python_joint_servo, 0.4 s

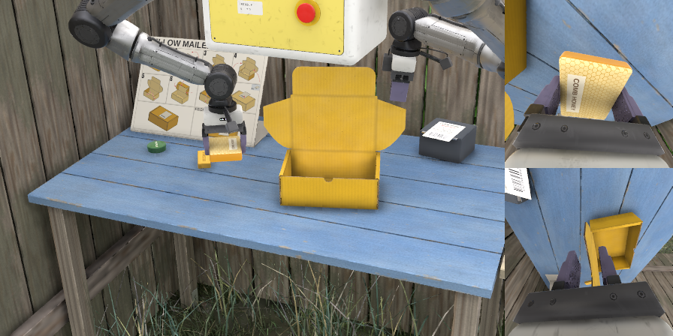R joints 45 28 -69 106 55 -92 -39, 430 -72 243, -3 10 -99, -95 -31 0, 32. L joints 15 65 -75 124 32 -66 100, 218 305 124, 0 1 -100, -52 85 1, 80. Torso joints 575. Base. Camera -1207 -564 871, 79 44 -44, 47 -88 -5
right.servo_j([0.785, 0.484, -1.209, 1.843, 0.967, -1.604, -0.689])
right.gripper.move(0.032)
left.servo_j([0.268, 1.136, -1.311, 2.162, 0.553, -1.145, 1.744])
left.gripper.move(0.080)
torso.move(0.575)
base.move(0.000, 0.000, 0.000)

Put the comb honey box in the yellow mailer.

right.servo_j([0.785, 0.484, -1.209, 1.843, 0.967, -1.603, -0.690])
left.servo_j([0.383, 0.841, -1.330, 2.140, 0.560, -1.413, 1.735])
left.gripper.move(0.077)
